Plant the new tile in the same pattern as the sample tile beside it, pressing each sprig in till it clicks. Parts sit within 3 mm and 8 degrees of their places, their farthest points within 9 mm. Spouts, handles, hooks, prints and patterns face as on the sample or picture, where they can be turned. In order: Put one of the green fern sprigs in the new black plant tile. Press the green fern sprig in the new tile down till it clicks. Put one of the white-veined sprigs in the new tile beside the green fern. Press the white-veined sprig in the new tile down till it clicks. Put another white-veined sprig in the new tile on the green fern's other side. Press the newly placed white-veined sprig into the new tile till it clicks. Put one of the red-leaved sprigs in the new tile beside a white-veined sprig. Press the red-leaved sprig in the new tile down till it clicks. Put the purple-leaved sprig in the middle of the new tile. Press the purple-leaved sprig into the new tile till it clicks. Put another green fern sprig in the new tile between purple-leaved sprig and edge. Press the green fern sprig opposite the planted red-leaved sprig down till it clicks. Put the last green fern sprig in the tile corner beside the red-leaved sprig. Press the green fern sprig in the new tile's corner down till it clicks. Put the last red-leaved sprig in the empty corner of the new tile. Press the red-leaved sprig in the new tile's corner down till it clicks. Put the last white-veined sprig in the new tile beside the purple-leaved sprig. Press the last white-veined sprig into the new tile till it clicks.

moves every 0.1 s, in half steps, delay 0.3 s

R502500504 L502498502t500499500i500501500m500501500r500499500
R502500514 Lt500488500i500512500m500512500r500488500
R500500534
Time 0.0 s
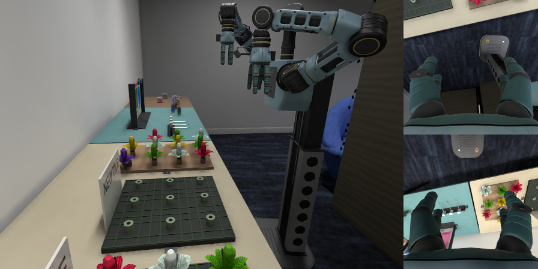C517 R531497539500600500495500400112t519434631i519566631m481566631r481434631e559459608 L551518454500600500505500600112t519566631i519434631m481434631r481566631e623477432

R495498563 Lt500489500i500511500m500511500r500489500
R493498593e511508577 Lt500489500i500511500m500511500r500489500
R492498616e517512593 Lt500489500i500511500m500511500r500489500
R491498626e522516598 Lt500489500i500511500m500511500r500489500
R491498628e524522596 Lt500489500i500511500m500511500r500489500
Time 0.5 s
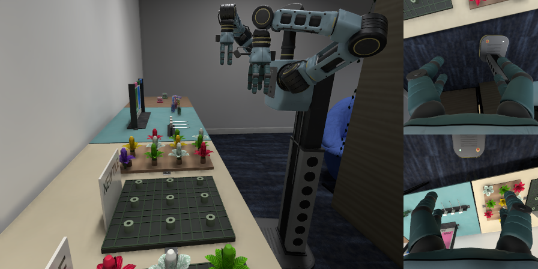C517 R530497545500600500495500400112t519434631i519566631m481566631r481434631e559460612 L551518453500600500505500600091t519553631i519446631m481446631r481554631e623477432

R491500628e527526593 Lt500489500i500511500m500511500r500489500
R489500628e529532589 Lt500489500i500511500m500511500r500489500
R489500630e532534583 Lt500488500i500512500m500512500r500488500
R489500626e533536575 Lt500493500i500512500m500512500r500488500
R490500620e532534567 Lt500494499i500505499m500505499r500495499
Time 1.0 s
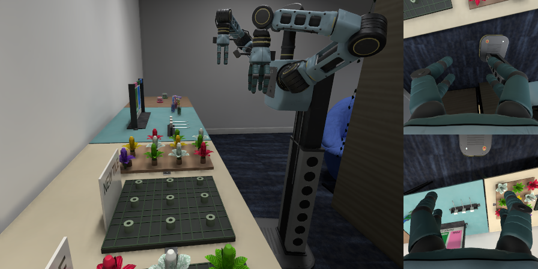C517 R528497570500600499495499400112t519434631i519566631m481566631r481434631e563463632 L551518454500600500505500600057t519535631i519462632m481462632r481538632e623477432

R492500602e527530553 Lt500496499i500506499m500506499r500494499
R495498579e521524538 Lt500495499i500507498m500507498r500493498
R498498551e513516523 Lt500488497i500518495m500518495r500482495
R501498526e507508511 Lt500496499i500507499m500507499r500493499
Lt500503501i500497501m500497501r500503501
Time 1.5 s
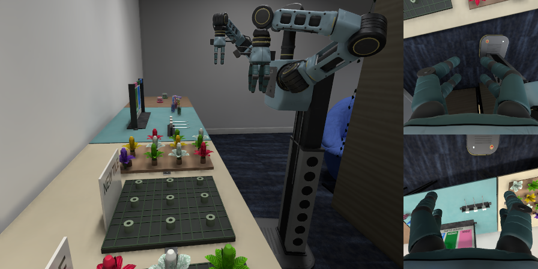C517 R525497594500600499495499400112t519434631i519566631m481566631r481434631e570470648 L551518454500600500505500600033t519524631i519474631m481474631r481526631e623477432

Li500492503m500492503r500508503
hold
R502500502 Li500497501m500497501r500503501
hold
hold
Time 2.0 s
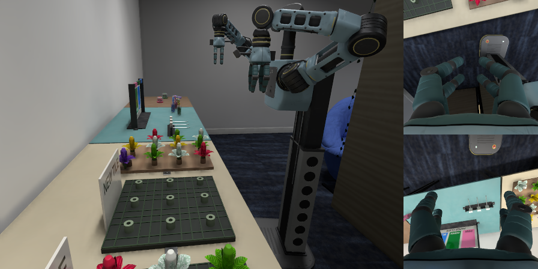C517 R525497599500600500495500400112t519434631i519566631m481566631r481434631e572472651 L551518454500600500505500600027t519522631i519479631m481479631r481521631e623477432

L504498502
R504498502 L506498503
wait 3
R502500502
hold
L500500500
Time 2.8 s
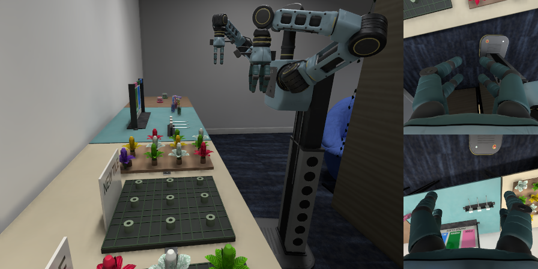C517 R525497599500600500495500400112t519434631i519566631m481566631r481434631e572472651 L551518454500600500505500600029t519523631i519477631m481477631r481523631e623477432

L495496489502498504500
L480488464505494511500e496528482
L459482426513486521500e490556465
L440484384517478526500e471586447
L423500346521470528500e454608439
L412526321521466522500e428616440
L402556318517464510500e401616447
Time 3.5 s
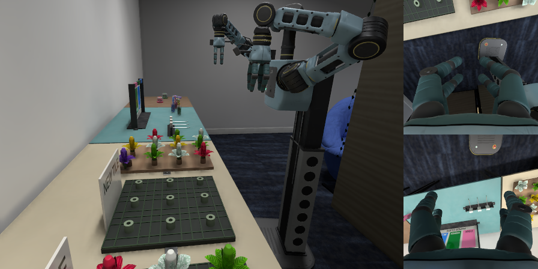C517 R525497599500600500495500400112t519434631i519566631m481566631r481434631e572473651 L548517449495600503502497600029t519523631i519477631m481477631r481523631e623481430

L397580333508466497500e372598459
L397588359498470484500e358570475
L406576388487474475500e358540495
L423552415480478470500e366516508
Re500500500 L444528436475482473500e391498515
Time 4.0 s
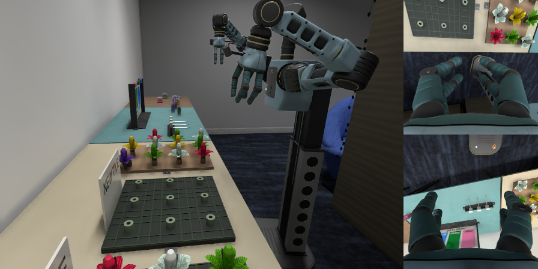C517 R525497598500600500495500400112t519434631i519566631m481566631r481434631e572473651 L529523415481597516481480596030t519523631i519477631m481477631r481523631e607503418

L464508454477486479500e419488516
L480496470480490486500
hold
hold
hold
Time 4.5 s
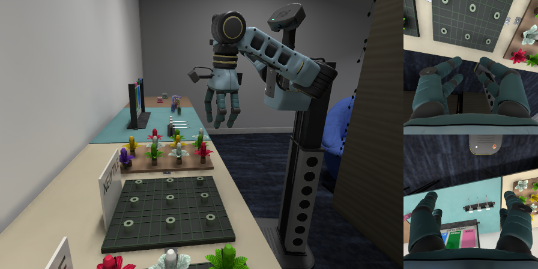C517 R525497599500600500495500400112t519434631i519566631m481566631r481434631e572472651 L514534397497600505465494593030t519523631i519477631m481477631r481523631e582508419

hold
B500501499
B501507495
B502519486
B503532476
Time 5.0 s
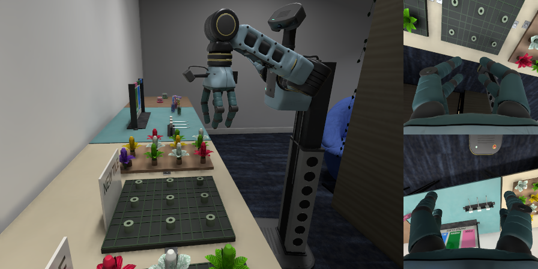C517 R525497599500600500495500400112t519434631i519566631m481566631r481434631e572472651 L513533394500600500462500593030t519523631i519477631m481477631r481523631e579507420

B504542468
B505550463
B506554460
B506555459
B506552461
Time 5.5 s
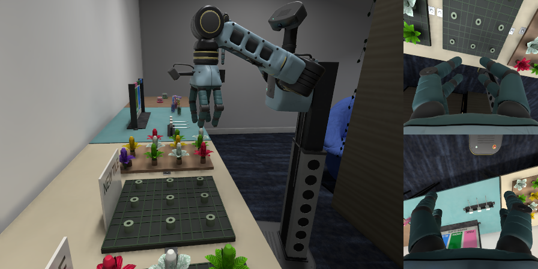C517 R527497594500600500489500401112t519434631i519566631m481566631r481434631e577472642 L502533391500600500468500595030t519523631i519477631m481477631r481523631e570507411

B505547465
B504538472
B503527480
B501514489
hold
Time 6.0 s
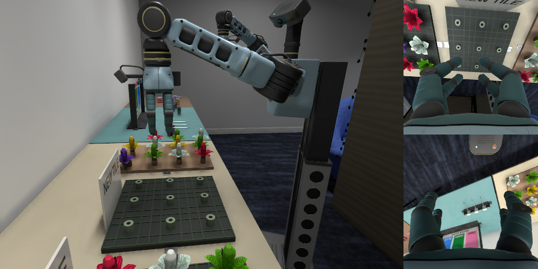C517 R529497578500600501475501403112t519434631i519566631m481566631r481434631e586472620 L476534380500600500481500598030t519523631i519477631m481477631r481523631e546507392

hold
hold
hold
hold
hold
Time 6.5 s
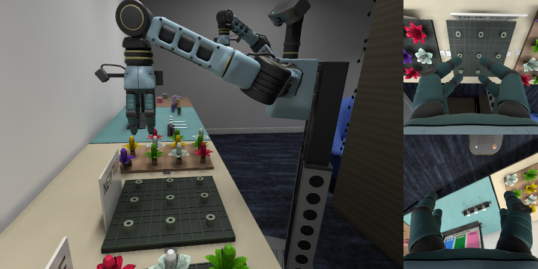C517 R530497575500600500472500404112t519434631i519566631m481566631r481434631e588473615 L469533379500600500485500599030t519523631i519477631m481477631r481523631e540507388

hold
hold
L505496507
L501502526
L498510549
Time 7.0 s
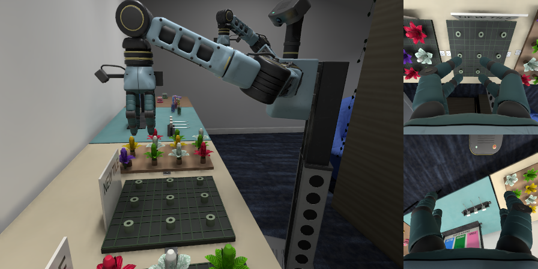C517 R529497574500600501472501404112t519434631i519566631m481566631r481434631e588472614 L469534378500600500485500599030t519523631i519477631m481477631r481523631e540507388

L494518583
L491522612
L492524632
L491526640
L491526640
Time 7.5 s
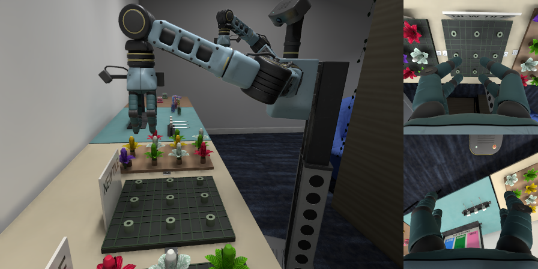C517 R529497574500600500472500404112t519434631i519566631m481566631r481434631e588472614 L468535385500600500485500599030t519523631i519477631m481477631r481523631e540507388

L491528640
L491528640
L491528640
L489528642e445498545
L491530642
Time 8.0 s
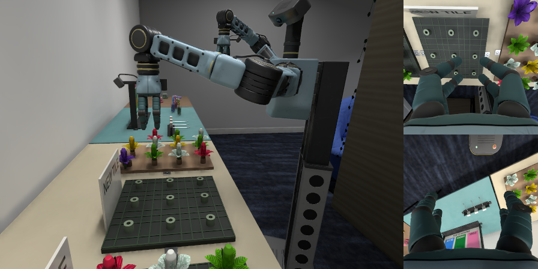C517 R530497575500600500472500404112t519434631i519566631m481566631r481434631e588472614 L466540413500600499485501599030t519523631i519477631m481477631r481523631e535508390

L490534638
L492544632
L491562614
L495578589
L497580555500502502500
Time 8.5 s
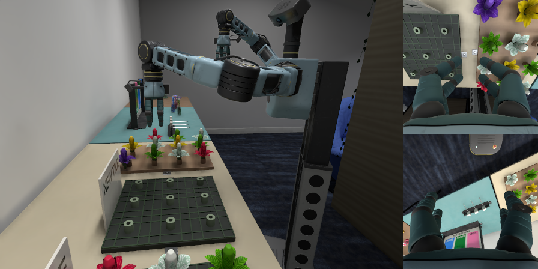C517 R530497575500600500472500404112t519434631i519566631m481566631r481434631e588472614 L463547441500600499485501599030t519523631i519477631m481477631r481523631e525508399

L501568526
L503542508
hold
hold
L502500500
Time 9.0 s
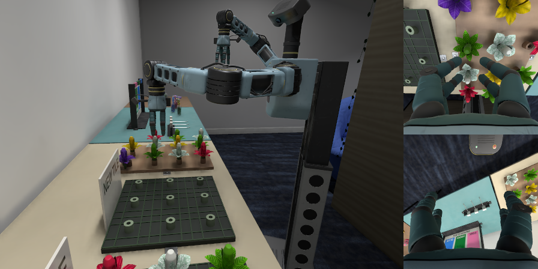C517 R529497575500600500472500404112t519434631i519566631m481566631r481434631e588472614 L462561459500600499486501599030t519523631i519477631m481477631r481523631e518513407

hold
R502500500
L502502496
L505508487
L506522485
L506538485
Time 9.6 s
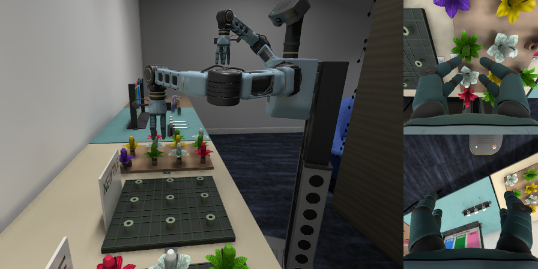C517 R530497575500600500472500404112t519434631i519566631m481566631r481434631e588472614 L462564459500600500486500599030t519523631i519477631m481477631r481523631e518513407

L505554491t500498500i500503499m500503499r500497499
L502564496t500495499i500509498m500509498r500491498
L502558498t500490500i500511500m500511500r500489500
L502540500t500498500i500503500m500503500r500497500
L502520500t500495499i500507498m500507498r500493498
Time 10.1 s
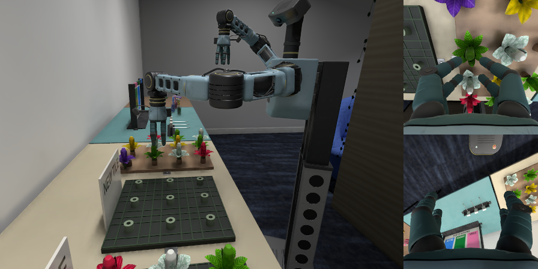C517 R530497574500600500472500404112t519434631i519566631m481566631r481434631e588472614 L462571456500600500486500599027t519522631i519478631m481478631r481522631e519515405

Lt500493497i500511495m500510496r500490496
hold
Lt500492497i500511496m500507497r500493497
Lt500493498
Lr500497499
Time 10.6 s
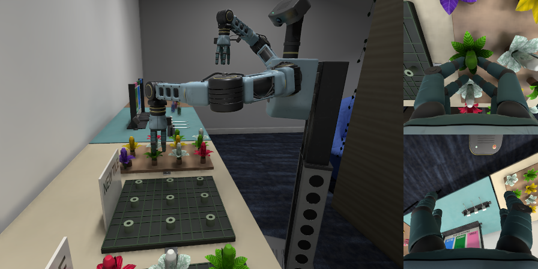C517 R530497574500600500472500404112t519434631i519566631m481566631r481434631e588472614 L462578456500600500486500599013t519515630i519486630m481491628r481509628e519518405

Lm500503499
hold
L502494500
L504474500
L504448500
L504412498
L507386491
L516382464
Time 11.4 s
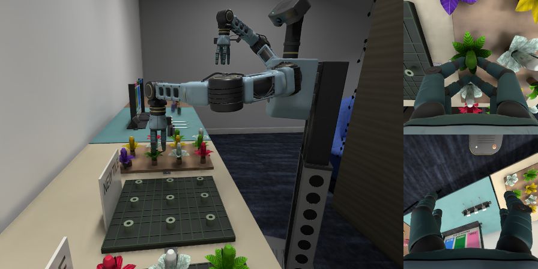C517 R529497574500600500472500404112t519434631i519566631m481566631r481434631e588472614 L462577456500600500486500599012t519514630i519486630m481493627r481507628e519517405

L524396433
L534430399
L540460378500500498500
L543482368
L544492364
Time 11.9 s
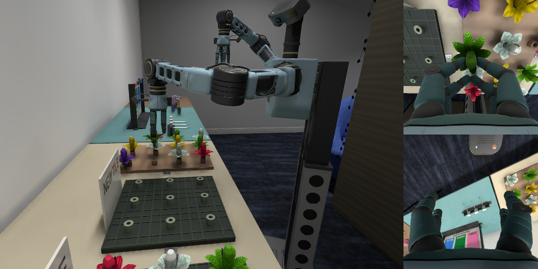C517 R530497575500600500472500404112t519434631i519566631m481566631r481434631e588472614 L464557452499600500486500599012t519514630i519487630m481493627r481507628e522512402

L546498366
L546498366
L546498366
L546498366
L546498366
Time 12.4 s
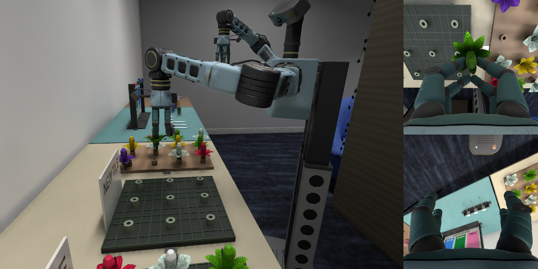C517 R530497574500600500472500404112t519434631i519566631m481566631r481434631e588472614 L471551425499600500486500599012t519514630i519487630m481493627r481507628e538510389

L546498366t500493498i500511497m500504499r500496499e566500478
L544500366e558502483
L545504368e553504488
L543520372e545504491
L542540380
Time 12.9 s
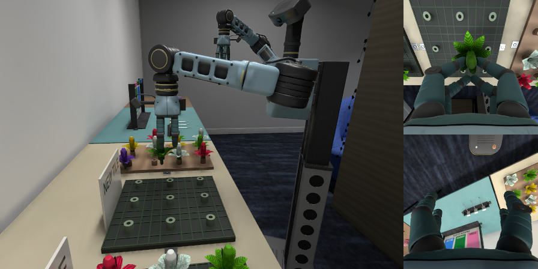C517 R530497574500600500472500404112t519434631i519566631m481566631r481434631e588472614 L480552397500600500486500599011t519514630i519487630m481493628r481507628e555509382

L533570407
L523590437
L512590468
L507574489
L504544500
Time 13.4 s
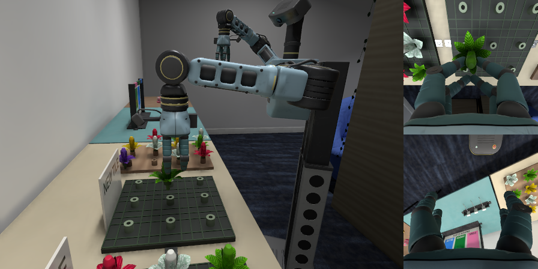C517 R530497574500600500472500404112t519434631i519566631m481566631r481434631e587472614 L488557371500600500486500599011t519514630i519487631m481494628r481506628e564510380

hold
hold
hold
hold
hold
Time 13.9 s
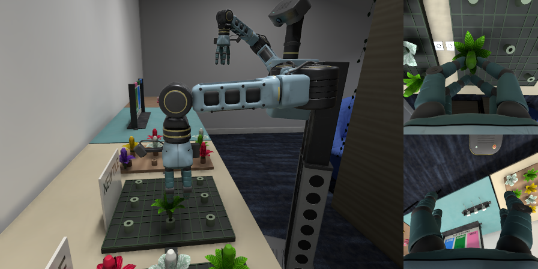C517 R529497574500600500472500404112t519434631i519566631m481566631r481434631e587472614 L490571367500600499486501599011t519514630i519487631m481494628r481506628e565510380

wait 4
L500504504
L498510504
L498518504
L502522504
L504522502
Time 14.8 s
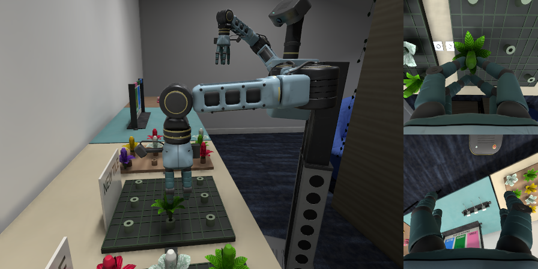C517 R530497574500600500472500404112t519434631i519566631m481566631r481434631e587472614 L489572367500600499486501599011t519514630i519487631m481494628r481506628e565510380

L504518502t500495499i500508497m500503499r500497499
L502512502t500498500i500503499m500501500r500499500
Lt500501500i500499500m500499500r500501500
L502500502t500503500i500497500m500497500r500503500
L502496502t500505500i500495500m500495500r500505500
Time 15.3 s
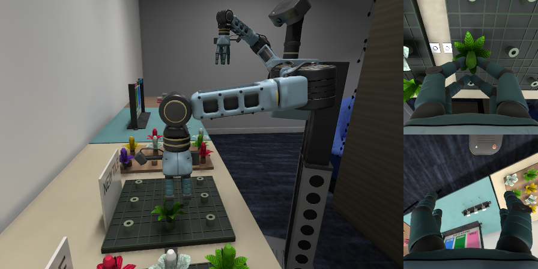C517 R530497574500600500472500404112t519434631i519566631m481566631r481434631e587472614 L489576367500600499486501599012t519514631i519487631m481493628r481507628e564510380

L500490502t500508500i500492500m500489502r500511502
L500480502t500506500m500489502r500511502
L502460504t500502500i500496500m500490502r500510502
L503444508
L502446516e502504498
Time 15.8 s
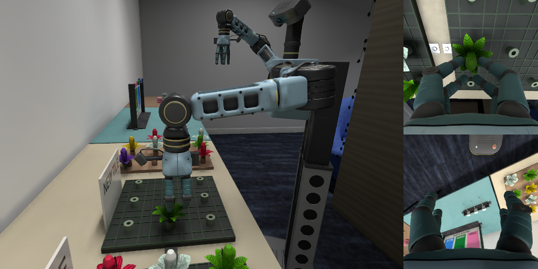C517 R529497574500600500472500404112t519434631i519566631m481566631r481434631e587472614 L489576368500600499486501599026t519521631i519480631m481486629r481514629e564510380

L499458524
L498478531
L497494529m500499500r500501500
L498508520
L501516512
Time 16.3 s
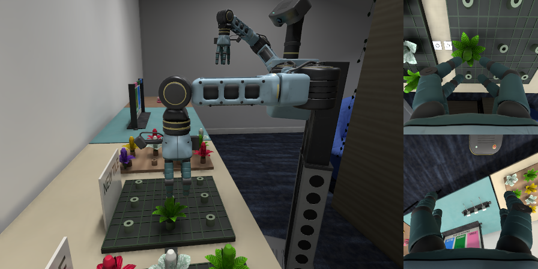C517 R530497574500600500472500404112t519434631i519566631m481566631r481434631e588472614 L489567370499600499486501599029t519522631i519477631m481478631r481521631e565510380

L503522506
L504524502
L504524502
L504530502
L502532500
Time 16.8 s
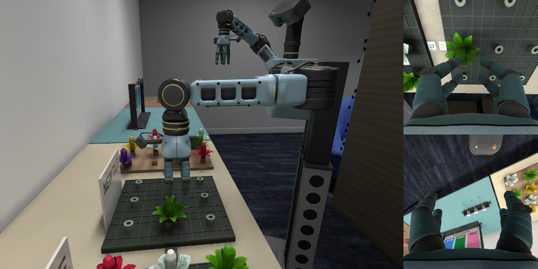C517 R530497574500600500472500404112t519434631i519566631m481566631r481434631e587472614 L488569373500600499486501599029t519522631i519477631m481478631r481522631e565510380

L502532500i500501502
L502532498505500495500i500501503
Li500501504
Li500502505
hold
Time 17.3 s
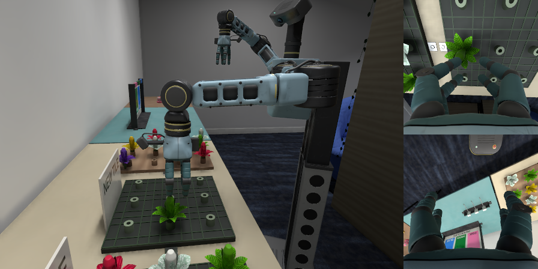C517 R530497575500600500472500404112t519434631i519566631m481566631r481434631e587472614 L488570373498600497486503599030t519522631i519477628m481478631r481522631e565510380

Li500501505
L502532500i500501505
L502520500i500501505
L502500500
L501474510i500502504
L502446530
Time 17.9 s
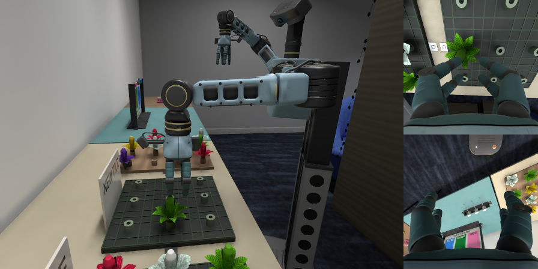C517 R531497575500600500472500404112t519434631i519566631m481566631r481434631e587472614 L488570373497600496485504599029t519522631i519477630m481478631r481522631e565510380

L502432564
L502440600i500500498
L503464627i500499497e482504500
L498486637
L496496637
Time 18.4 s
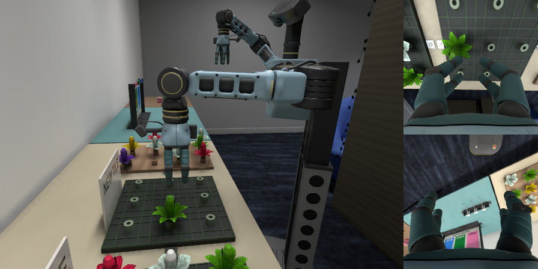C517 R529497574500600501472501404112t519434631i519566631m481566631r481434631e587472614 L488562379500600499486501599028t519522631i519478634m481478631r481522631e565510380

L496500637
L499500639
L499500641
L499500643
L499500643
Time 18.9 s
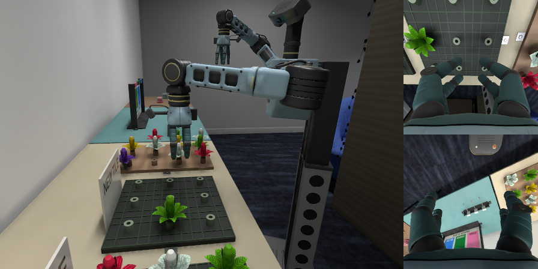C517 R529497574500600500472500404112t519434631i519566631m481566631r481434631e587472614 L487559407500600499486501599029t519522631i519477632m481478631r481522631e560510380

L499500641
L499500639
L498504635e411502547
L500510631e414500553
L501520609e427500549
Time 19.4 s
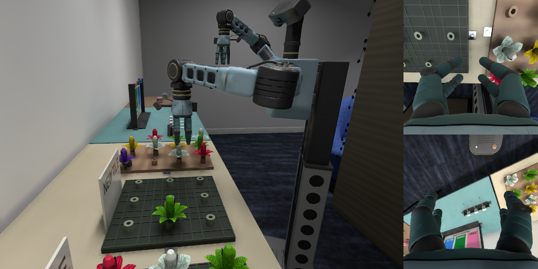C517 R529497574500600500472500404112t519434631i519566631m481566631r481434631e587472614 L486559436500600499486501599029t519522631i519477631m481478631r481522631e545511385

L501530576
L501530544
hold
hold
L502502500500500502500
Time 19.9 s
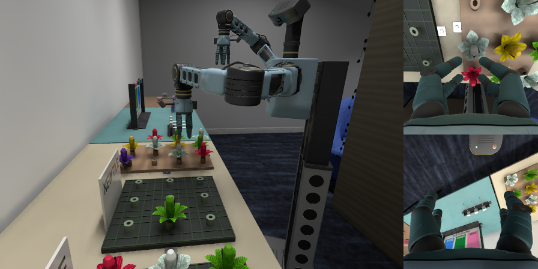C517 R529497575500600500472500404112t519434631i519566631m481566631r481434631e588472614 L486563459501600499486501599029t519522631i519477631m481478631r481522631e529511395

hold
hold
L502522500
L502546500i500502499
L502562500t500497499i500507498m500505499r500495499
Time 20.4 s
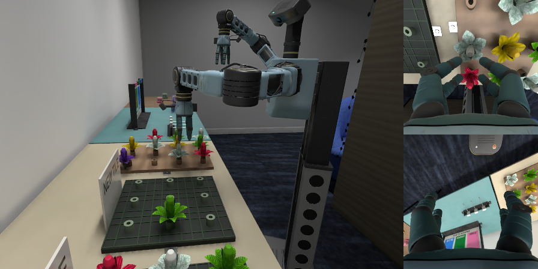C517 R530497574500600500472500404112t519434631i519566631m481566631r481434631e588472614 L486565460500600500486500599029t519522631i519477631m481478631r481522631e528512396

L502562500t500496500i500505500m500504500r500496500
L502546500t500496500i500503500
L502526500t500497499i500505499m500505499r500495499
L502510500t500497500i500504500m500503500r500497500
Lt500497501m500503501r500496501
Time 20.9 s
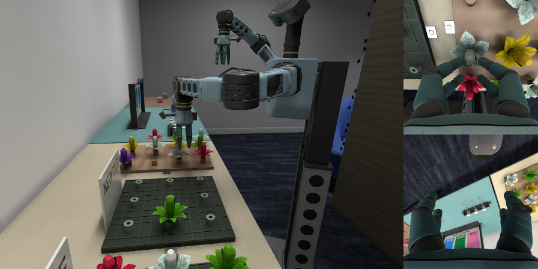C517 R530497574500600500472500404112t519434631i519566631m481566631r481434631e588472614 L486574460500600499486501599021t519519631i519482631m481481630r481519630e528514396

Lt500502501i500498501m500503501
Lm500504500r500496500
Lt500498500i500502500m500501500r500499500
Lt500494498i500507498m500505498r500495498
Lt500491497i500512496m500509496r500491496
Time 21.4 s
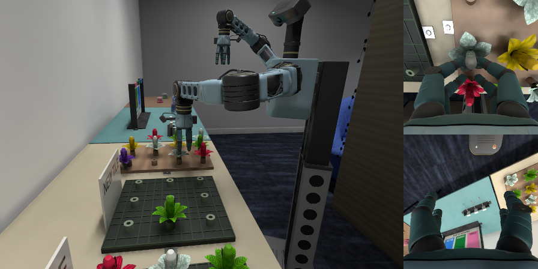C517 R530497574500600500472500404112t519434631i519566631m481566631r481434631e588472614 L486577460500600500486500599018t519518631i519484631m481485631r481515631e528515396

Lt500491497i500514495m500511495r500489495
hold
L504500500i500513495m500505498
Lt500492497
hold
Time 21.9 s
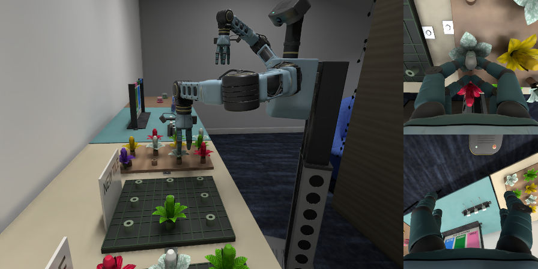C517 R530497574500600500472500404112t519434631i519566631m481566631r481434631e588472614 L486577460500600500486500599013t519515630i519486631m481493628r481506628e528515396

hold
L502498500
L502492500
L502472500
L502448500
L504414498
L505388489
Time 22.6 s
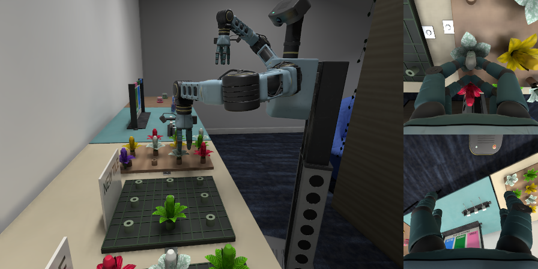C517 R530497574500600500472500404112t519434631i519566631m481566631r481434631e588472614 L486576460500600500486500599012t519514630i519486631m481494628r481506628e528515396

L514384464
L524396435
L535428403
L542458380
L545482368500500498500
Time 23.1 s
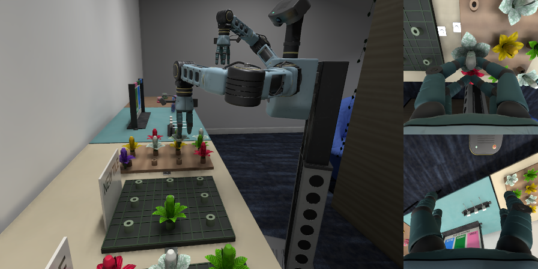C517 R529497575500600500472500404112t519434631i519566631m481566631r481434631e588472614 L487558457499600500486500599012t519514630i519486631m481494628r481506628e529511395

L546494366
L546498366e618504460
L546500366e615508468
L546500366e612512478
L548500363
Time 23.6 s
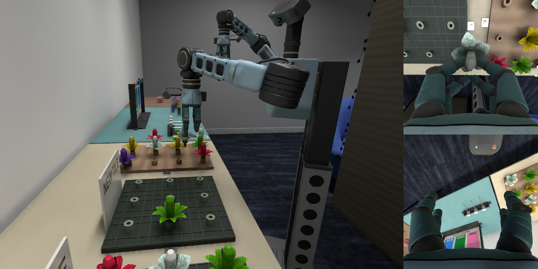C517 R530497574500600500472500404112t519434631i519566631m481566631r481434631e588472614 L495551432500600500486500599011t519514630i519487631m481494628r481506628e549509383

L548500363
L548500363
L546500366
L546504366
L545520370
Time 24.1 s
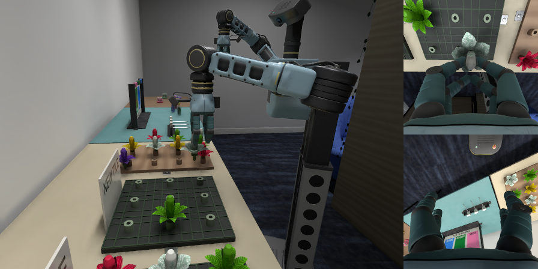C517 R530497574500600500472500404112t519434631i519566631m481566631r481434631e587472614 L503551404500600500486500599011t519514630i519487631m481494628r481506628e573511379

L544542378
L535570405
L524592435
L514590466
L508574485
